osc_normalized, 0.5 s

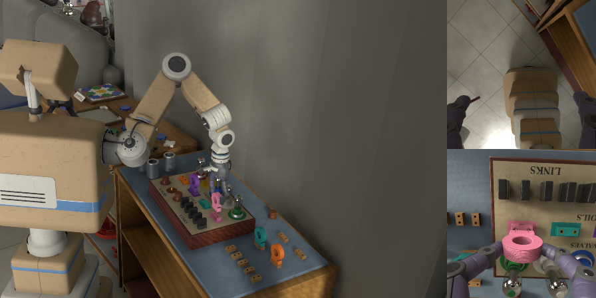R 168 -542 160, 0 0 -100, 85 52 0, 42, tips 0 -28 145, 0 30 146. L 404 69 255, 0 0 -100, 0 -100 0, 126, tips 0 75 146, 0 -74 147. Base. Camera -1255 -582 1079, 89 2 -46, 5 -100 6

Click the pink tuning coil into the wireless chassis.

[0.002, -0.002, -0.044, 0.007, 0.003, -0.007, 0.57, 0.000, 0.000, 0.000, 0.000, 0.000, 0.000, 0.000, 0.000, 0.000, 0.000, 0.000, 0.000, -1.00, 0.000, 0.000, 0.000, 0.000, 0.000, 0.000, 0.000, 0.000, 0.000]
